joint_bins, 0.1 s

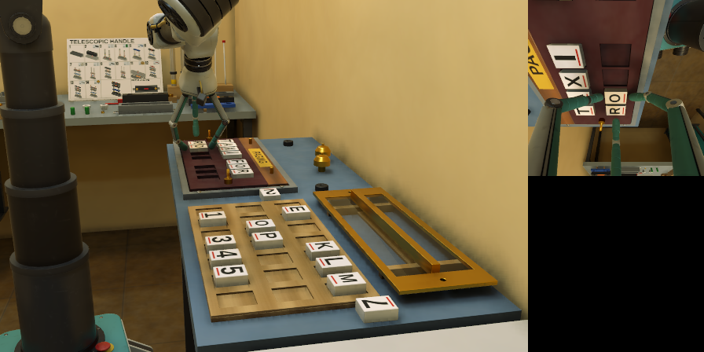R joints 43 35 -96 119 36 -59 -50, 356 62 36, 7 40 -91, -78 59 20, 57, tips 0 -35 199, 30 18 199, -30 17 200. Torso joints 525. Base. Camera 25 -1263 360, 34 90 -29, 94 -35 0

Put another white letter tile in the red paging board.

129 129 129 131 129 126 129 95 128 127 128 129 128 128 128 128 128 128 128 128 128
